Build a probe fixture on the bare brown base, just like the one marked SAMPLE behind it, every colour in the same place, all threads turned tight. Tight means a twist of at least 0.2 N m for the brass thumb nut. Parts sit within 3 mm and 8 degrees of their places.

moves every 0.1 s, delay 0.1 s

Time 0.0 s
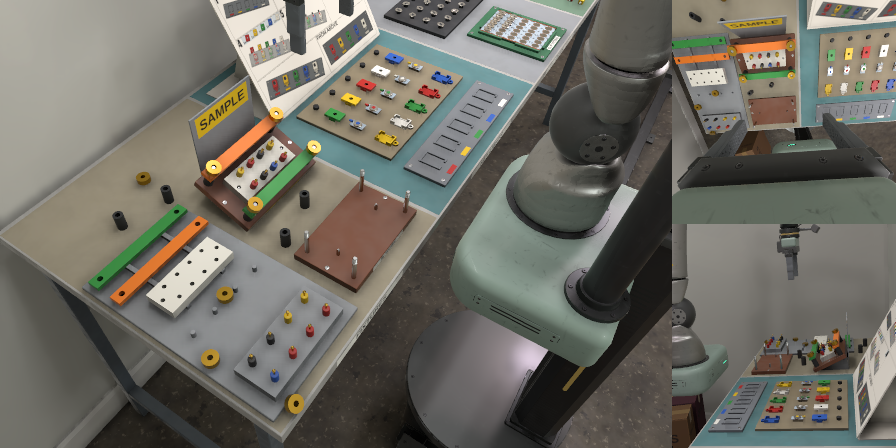C550 R497610427500600500555500584110e583535405

hold
B500495500
B500482500
B500466500
B499454500
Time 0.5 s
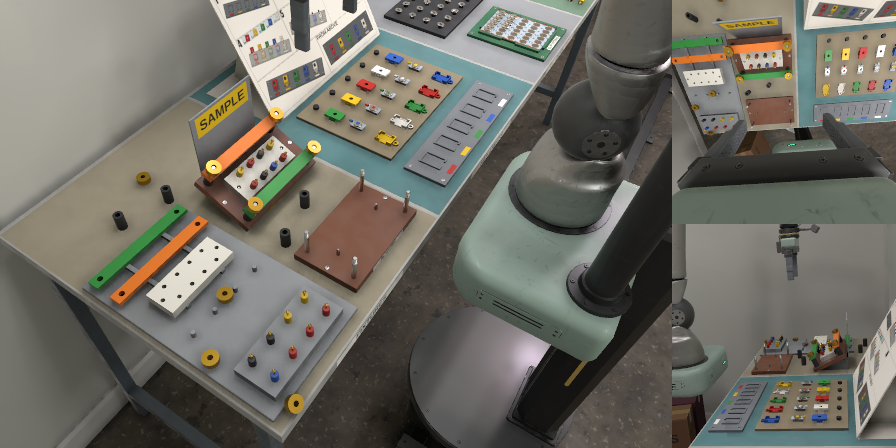C550 R500610433500600500555500584110e587535411

B499449500
B500451500
B500459499
B500474499
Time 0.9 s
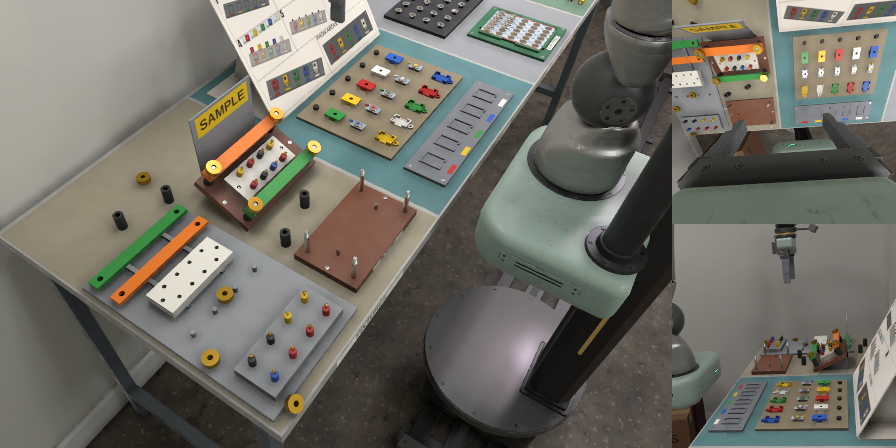C550 R511610449500600500555500584110e596535425

B500490500
hold
hold
hold
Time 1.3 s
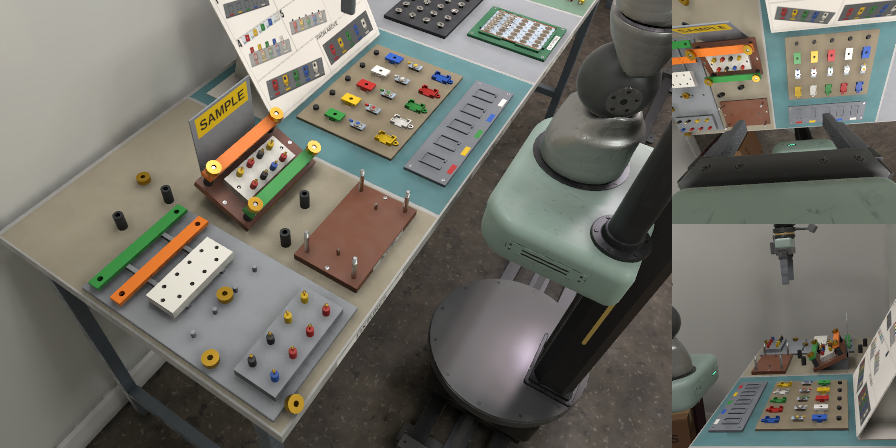C550 R514610452500600500555500584110e600535431

hold
hold
R494500493500496500460
R486500484500491500500
R475506473500484500500
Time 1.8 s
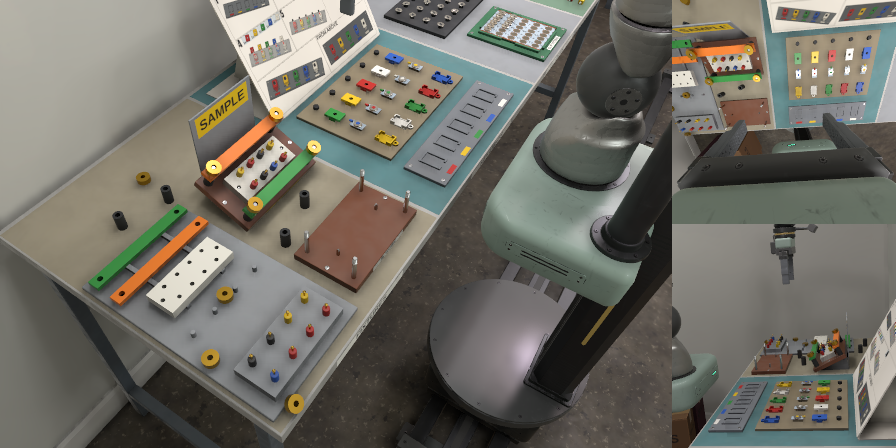C550 R513610451500600500553500585099e599535430

R467513463500479500500
R461519456500476500500
R458522453500473500500
R457525453500472500500
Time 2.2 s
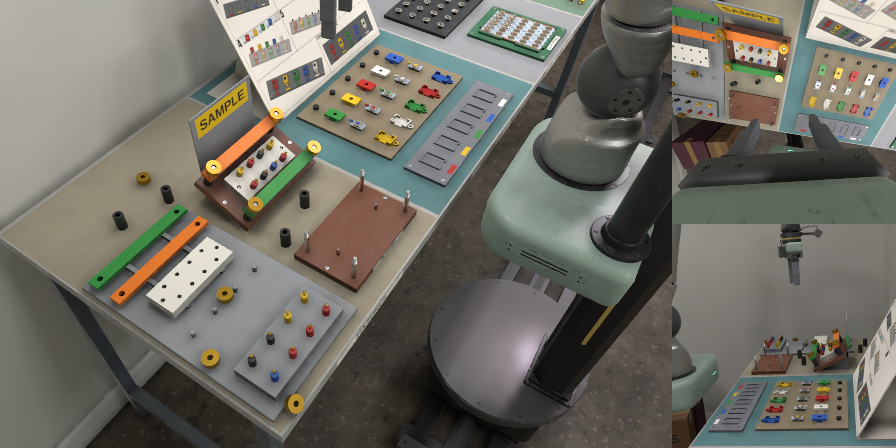C550 R499615436500600500526500597070e587537430

R457527453500473501500
R458528453500474501500
R459529453500474500500
R459531455500474501500
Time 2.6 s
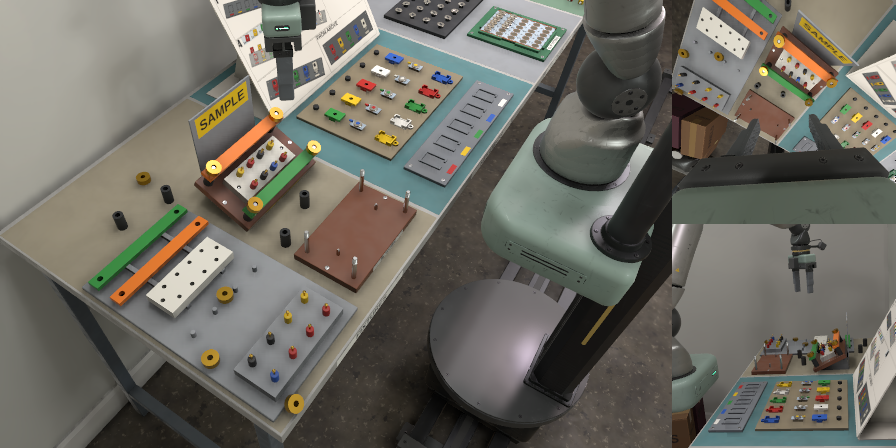C550 R479628413501600500480500598070e562547425

R459533455499474501500
R460534456499474501500
R460537457500475501500
R462540458500476501500
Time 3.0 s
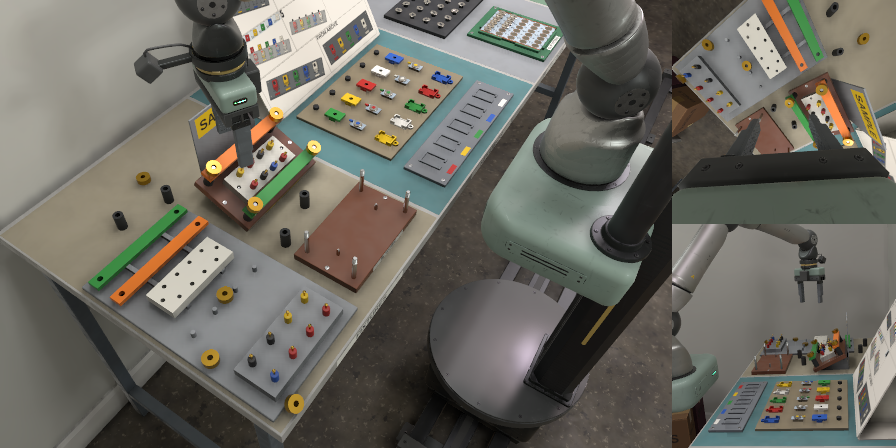C550 R463641396501600500447501585070e547558420

R464543461500478501500
R469545468500481501500
R475545474500484501500
R484538484500490501500
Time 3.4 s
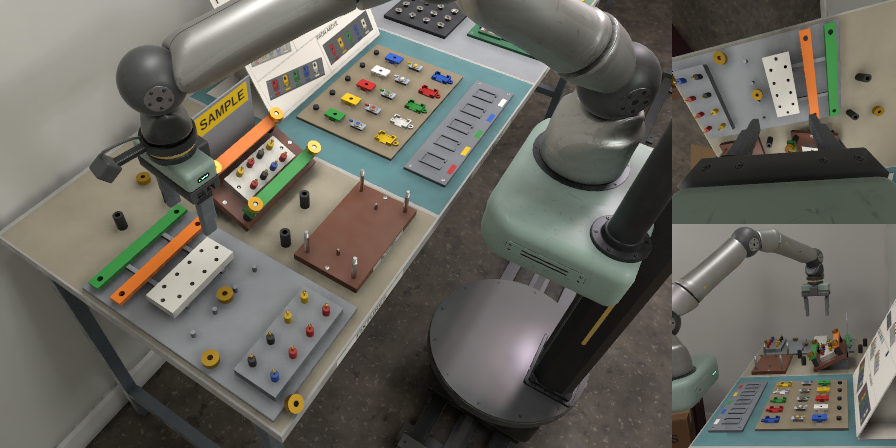C550 R448659378500600500422500563070e530580411

R492527493500496501500
R497513499
R499504500
R500501500500500500500
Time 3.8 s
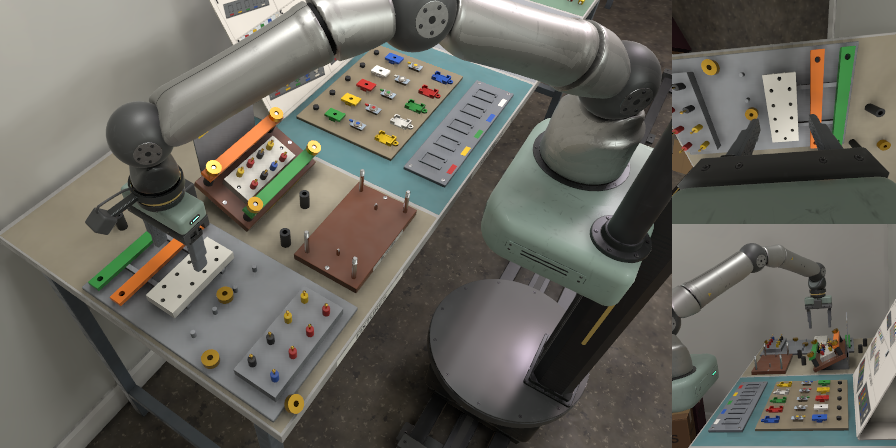C550 R444671374500600500417500555070e525591408

hold
hold
hold
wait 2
R502508501
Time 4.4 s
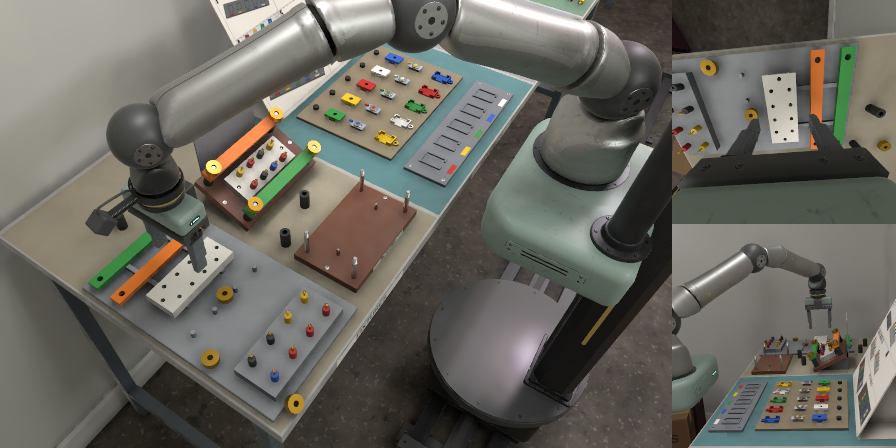C550 R444672374500600500417500555070e525591408

R504517502
R503525502
R502527501
R501525500
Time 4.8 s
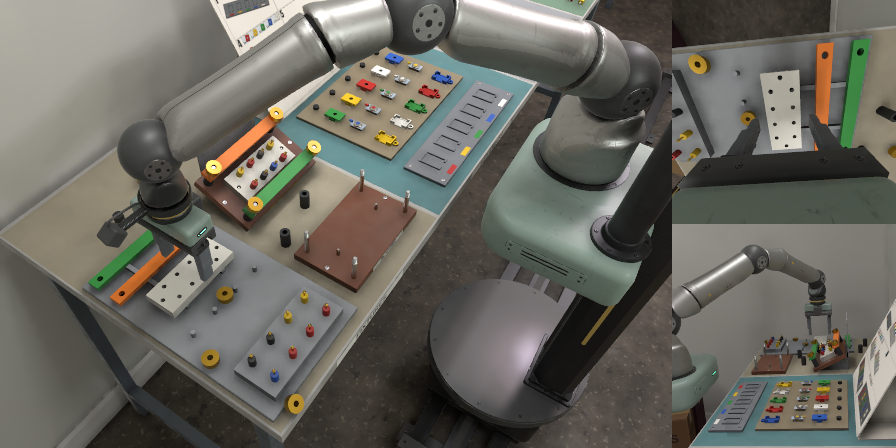C550 R445680374500600500417500555070e524592408

R501520500
R500512500
hold
hold
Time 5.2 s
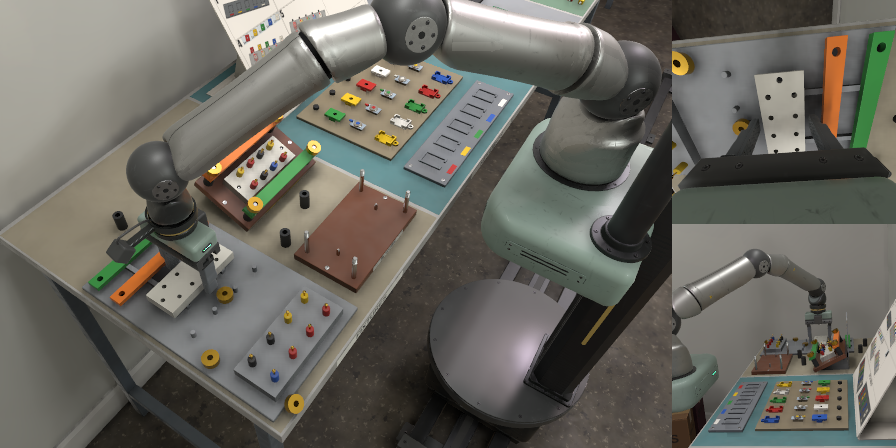C550 R445687374500600500417500555070e523595408

hold
R501500500500500500480
hold
hold
hold
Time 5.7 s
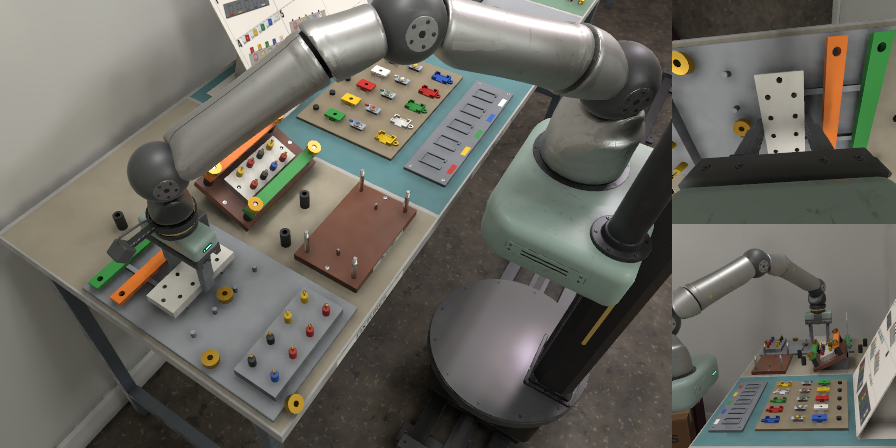C550 R445687374500600500417500555056e523595408

R499500500500500500491
R499500500500500500490
R500500500
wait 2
R503489500
R508478501
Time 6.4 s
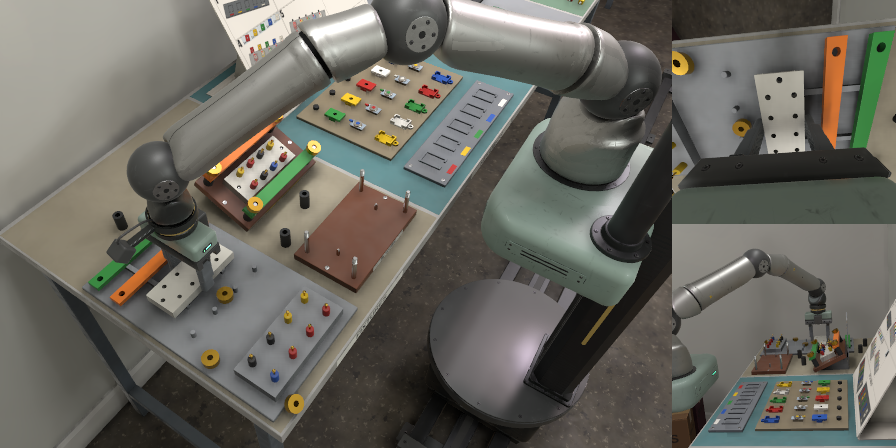C550 R445687374500600500417500555055e523594408

R524470502
R542470503
R557473506
R564481510
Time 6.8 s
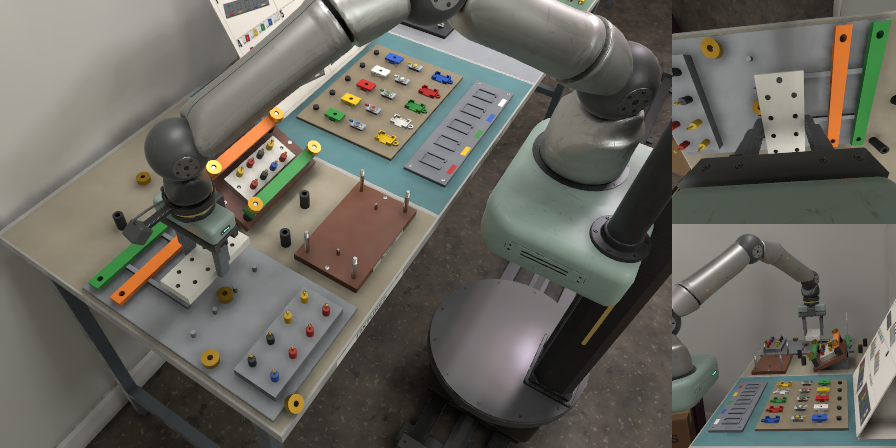C550 R455676375499600500417499555055e530579411

R566488516
R565492521
R562496528
R560500533
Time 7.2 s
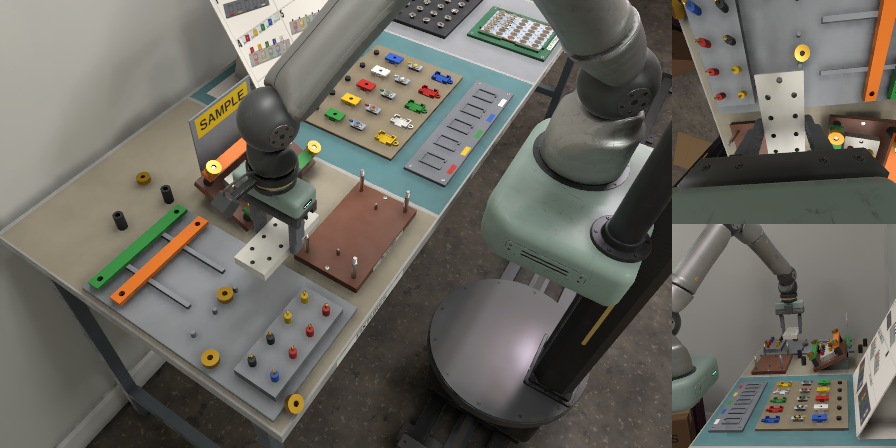C550 R483670382499600500417499555055e548557417

R554505536
R547509534
R532515525
R518521514
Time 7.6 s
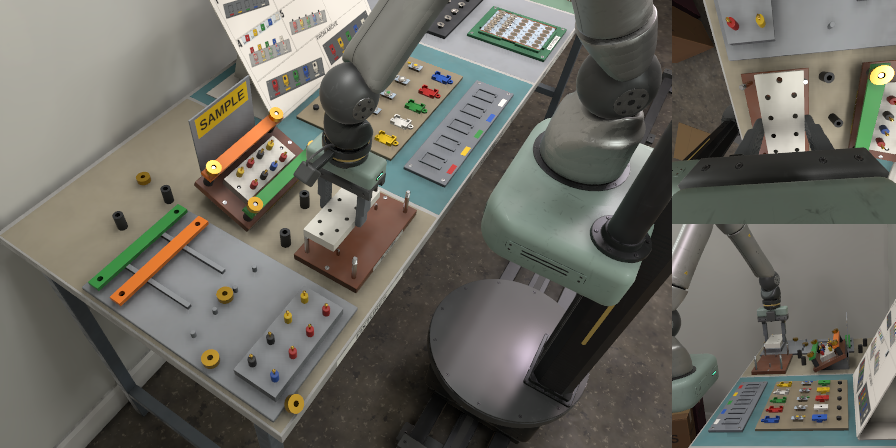C550 R507672396499600500417499555055e563546423

R507525506
R502523502
R499513500
hold
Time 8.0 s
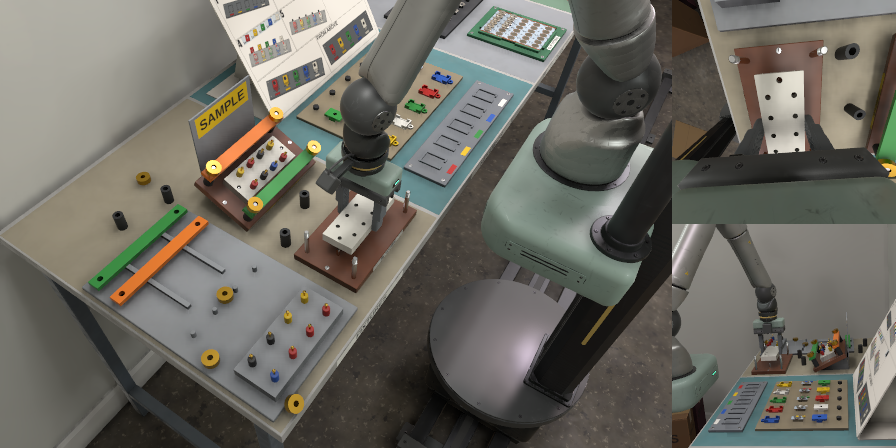C550 R512682400500600500417500555055e559549423

hold
hold
R500500500
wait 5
R500501499
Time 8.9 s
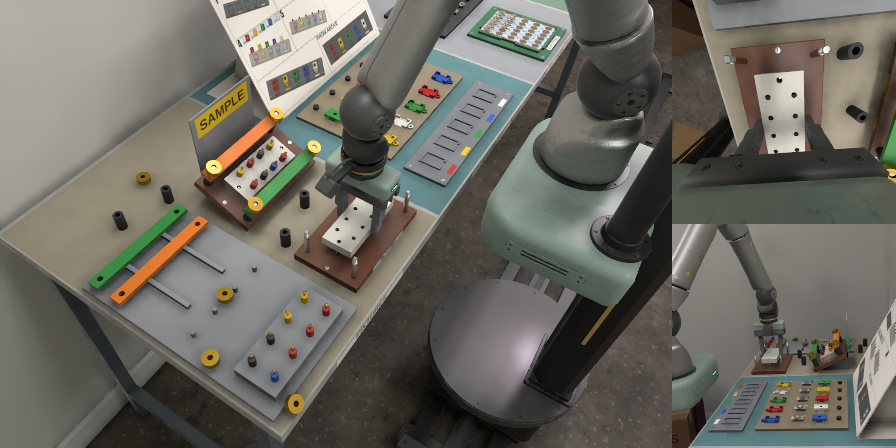C550 R512683400500600500417500555055e558549423

R499503499
R499504500
R500504500
R500504500
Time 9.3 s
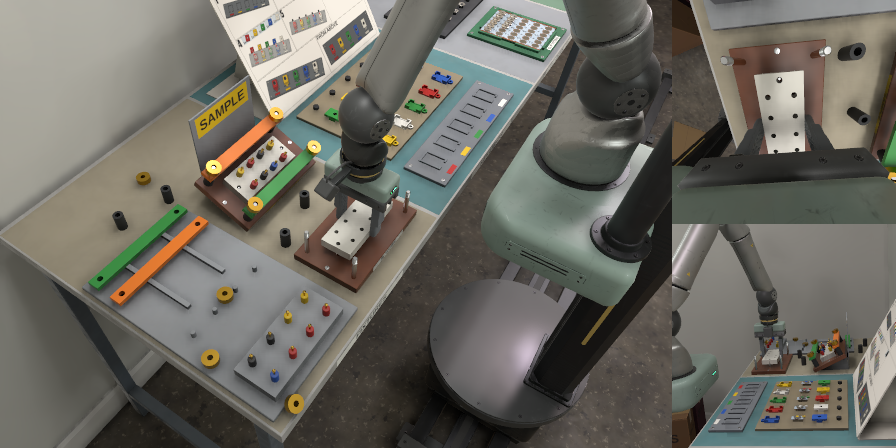C550 R512684400500600500417500555055e557550423

R500504500
R500504500
R500504500
R500504500
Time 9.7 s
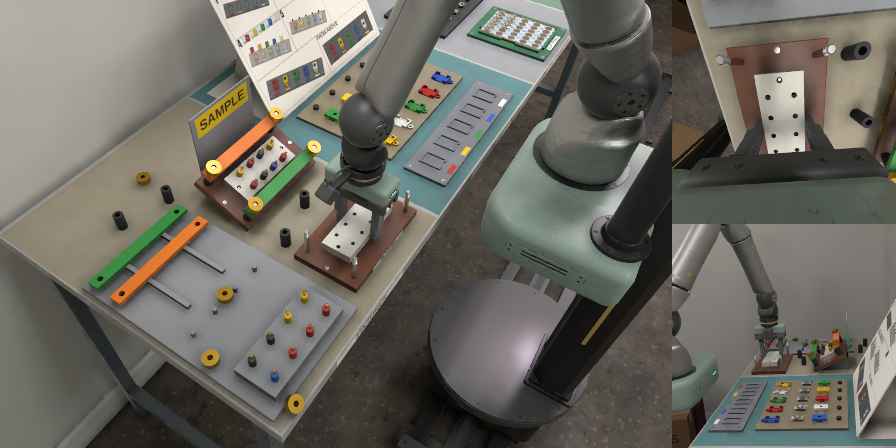C550 R512686400500600500417500555055e555551422

R500503500
hold
hold
R500500500500500500512
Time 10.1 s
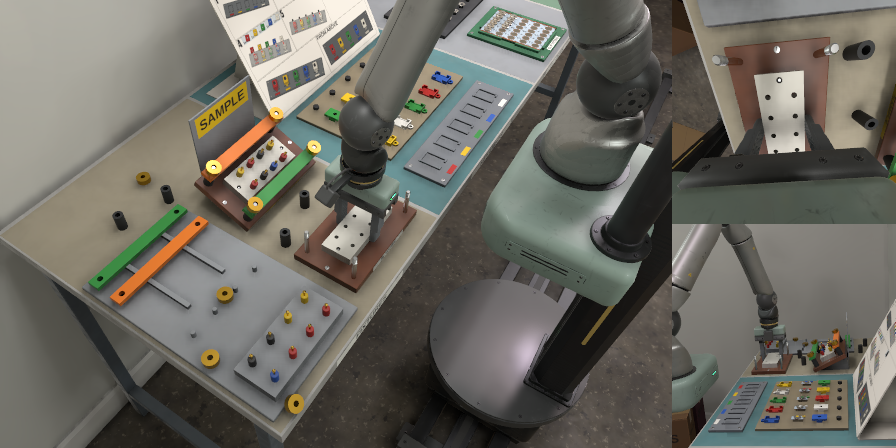C550 R512687400500600500417500555055e555552422

R500497500
R500489499
R500480495
R499476477
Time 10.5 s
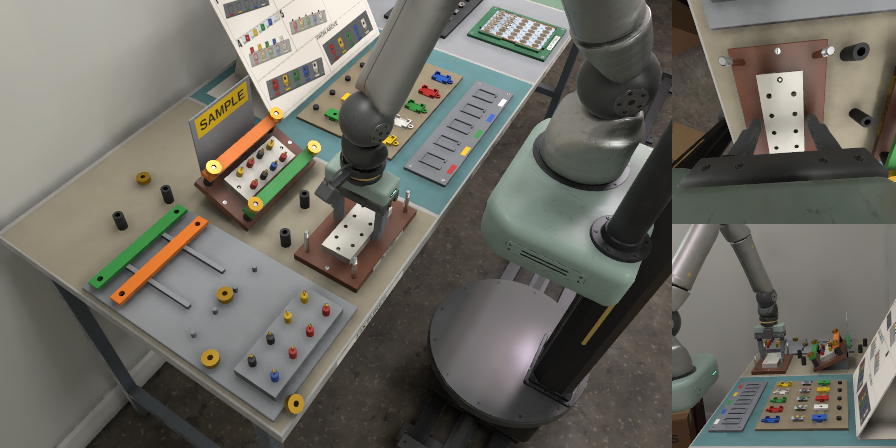C550 R512683399500600500417500556067e558550423

R496477458e510496481
R487483445
R477489441
R465495447
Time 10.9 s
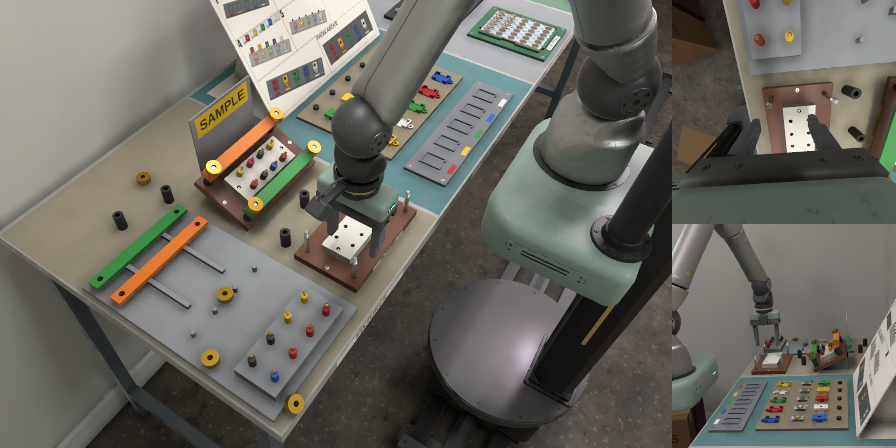C550 R506675377500600500417500555067e558551413

R459499458
R464504472
R475506484
R488504493
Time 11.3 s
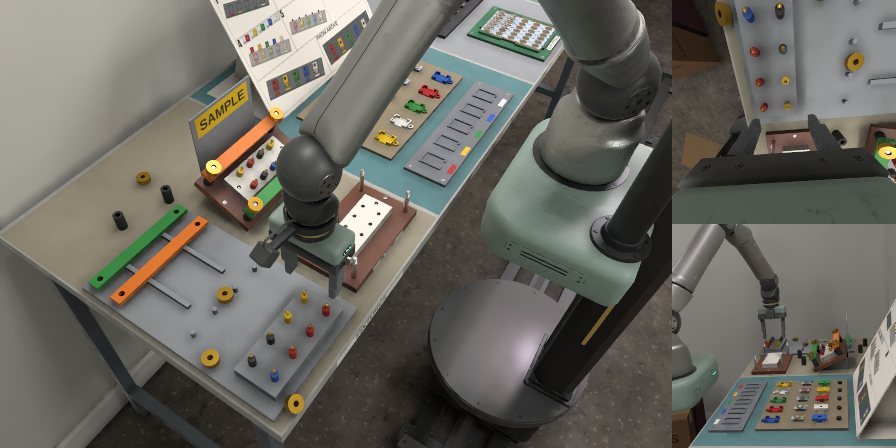C550 R491676364500600500417500555067e548560406

R496502498
hold
R500500501
R500500501500500500460
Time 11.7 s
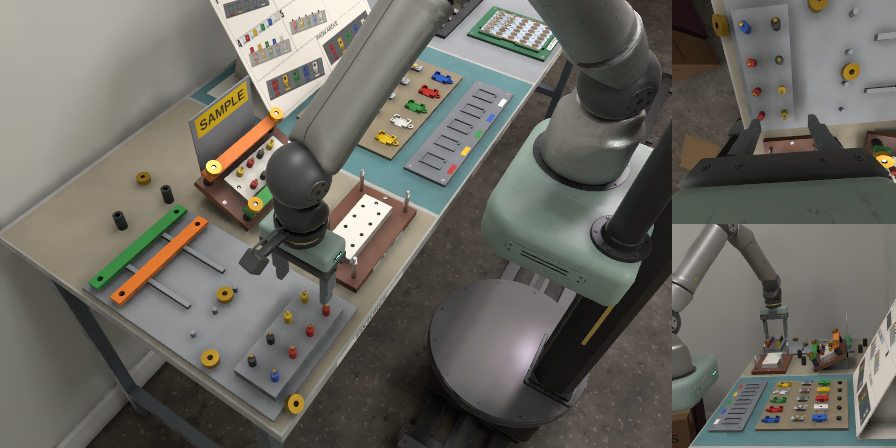C550 R490676363500600500417500555067e547561406

R500500500500500500460
R500500500500500500473
hold
hold
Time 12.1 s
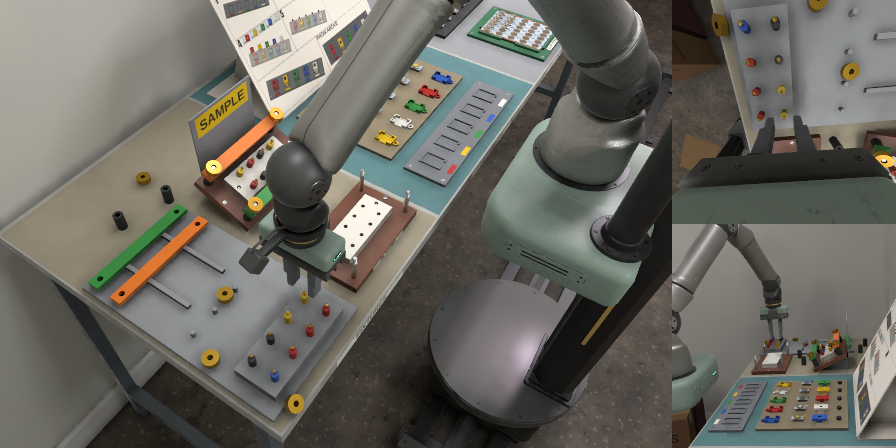C550 R490676363500600500417500555026e547561406

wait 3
R500509500
R500518500
R500521500
R500518500
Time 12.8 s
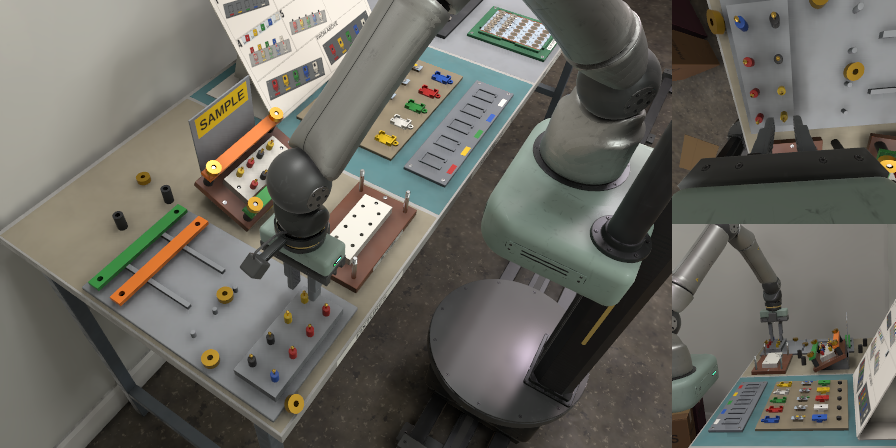C550 R490680363500600500417500555026e545563405

R500512500
hold
hold
hold
